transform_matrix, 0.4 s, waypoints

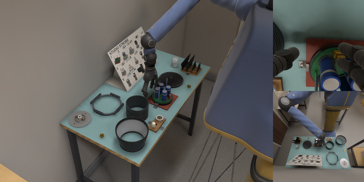R 643 -288 842, -1 -3 -100, -1 -100 3, 70, tips 0 -47 177, 15 46 178, -15 46 177. Base. Camera -36 996 2070, 40 -65 -65, -85 -52 0
matrix: 1.000 -0.015 -0.008 0.643 -0.015 -1.000 -0.027 -0.288 -0.008 0.028 -1.000 0.842; gripper: 0.070; thumb: 0.000 -0.047 0.177; index: 0.015 0.046 0.178; middle: -0.015 0.046 0.177
base: 0.000 0.000 0.000

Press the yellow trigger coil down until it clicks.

matrix: 1.000 -0.011 -0.002 0.643 -0.011 -1.000 -0.001 -0.289 -0.002 0.001 -1.000 0.835; gripper: 0.077; thumb: 0.000 -0.051 0.177; index: 0.015 0.049 0.178; middle: -0.015 0.059 0.180
base: 0.000 0.001 0.000
